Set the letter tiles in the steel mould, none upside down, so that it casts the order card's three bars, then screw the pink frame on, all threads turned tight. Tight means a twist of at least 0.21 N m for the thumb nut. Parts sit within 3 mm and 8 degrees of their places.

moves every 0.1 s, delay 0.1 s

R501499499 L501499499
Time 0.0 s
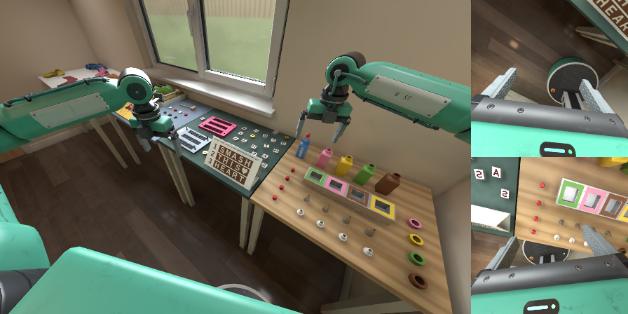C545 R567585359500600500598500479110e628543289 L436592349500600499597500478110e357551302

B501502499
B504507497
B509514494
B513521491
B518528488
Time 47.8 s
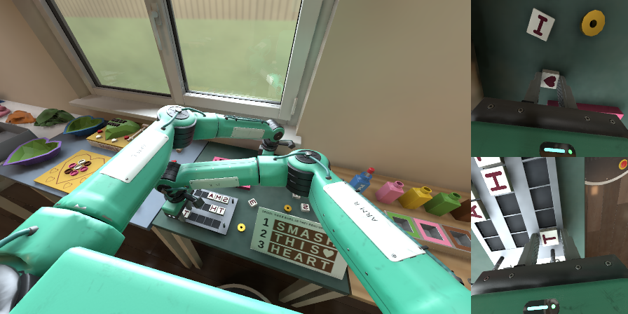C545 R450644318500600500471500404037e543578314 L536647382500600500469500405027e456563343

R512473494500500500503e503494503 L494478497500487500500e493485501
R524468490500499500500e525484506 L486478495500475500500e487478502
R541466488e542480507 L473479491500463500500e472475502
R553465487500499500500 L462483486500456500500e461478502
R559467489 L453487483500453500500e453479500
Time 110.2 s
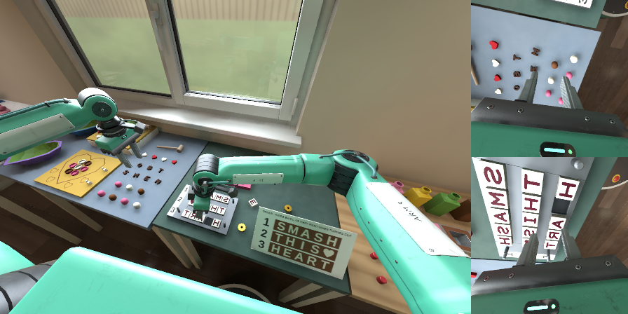C545 R467634319476597496515500401040e572579315 L407604348500600500470500405040e345556279

R548487511501449498500
R549490512501449498500
R549492512501449498500
R549495512502449499500
R549498512502449499500
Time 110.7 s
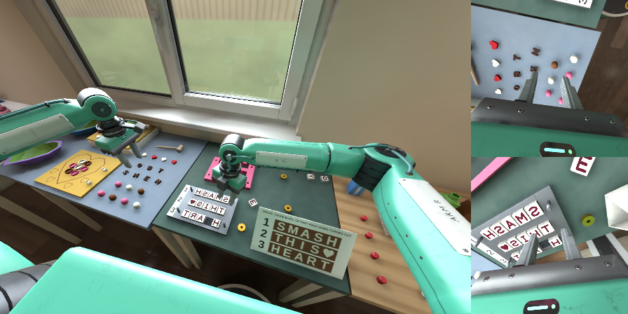C545 R491629326490598482587500451040e587572314 L407604348500600500470500405040e345556279

R549502511502449499500
R545507511503450500500
R534513508502456500500
R524517505502465500500
R513517502501477500500
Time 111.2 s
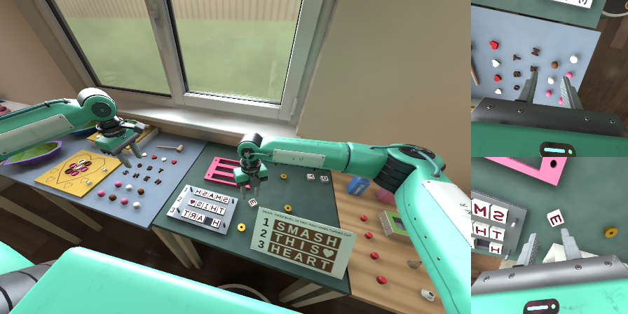C545 R512633332506599484594500533040e597570310 L407604348500600500470500405040e345556279

R506513501501486500500
R502507500
R501502499500498500500
hold
hold
R501508499
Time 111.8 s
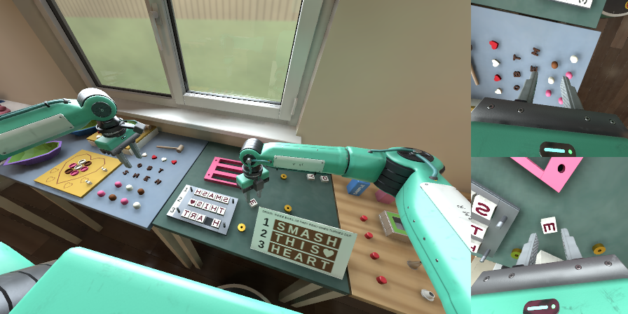C545 R515638332508599486587500550040e598572310 L407604348500600500470500405040e345556279

R501517499
R501519499
R501515499
R501509499
R501504499501500500477
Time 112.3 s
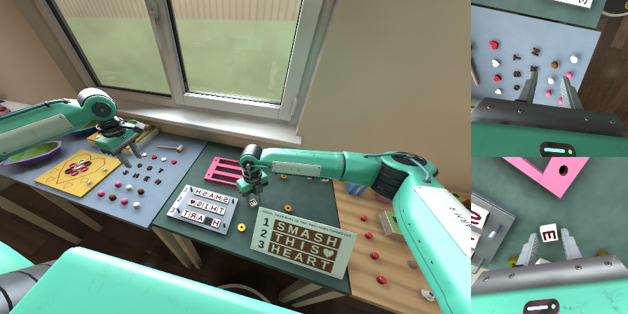C545 R515645332508599486587500550040e598576309 L407604348500600500470500405040e345556279

hold
hold
hold
R500498499
R500492499
R500483498500502501500
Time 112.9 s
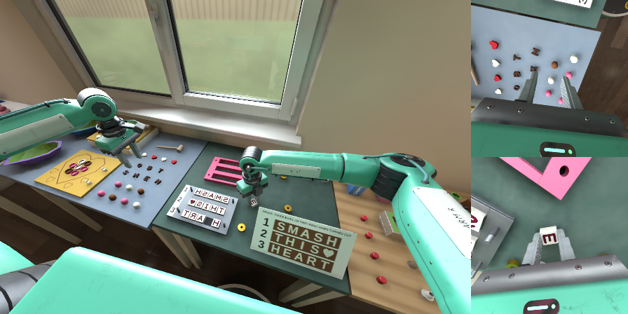C545 R515646332508599487587500550027e598576309 L407604348500600500470500405040e345556279

R497475497500512500500
R491472495500525500500
R481473490500538500500
R473478486500547500500
R466483483500551500500
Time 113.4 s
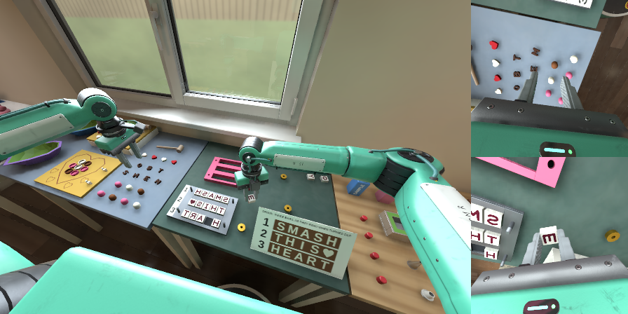C545 R511635331503599485598500519027e598572310 L407604348500600500470500405040e345556279

R464488481500552500500
R463493480500552500500
R463496481500553500500
R462498481501553500500
R462501481501553500500
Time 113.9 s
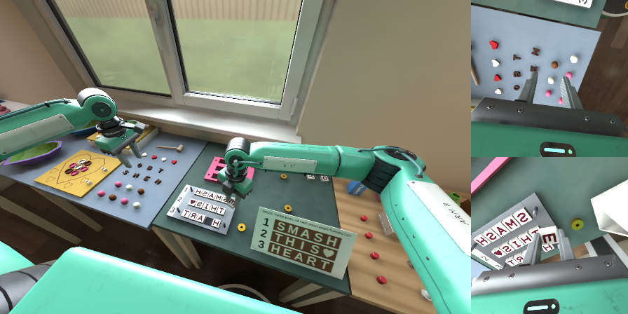C545 R493629321490599488574499433027e590573312 L407604348500600500470500405040e345556279

R464506482501553500500
R468510483500552500500
R475514487500544500500
R483516490501535501500
R492515494501523501500
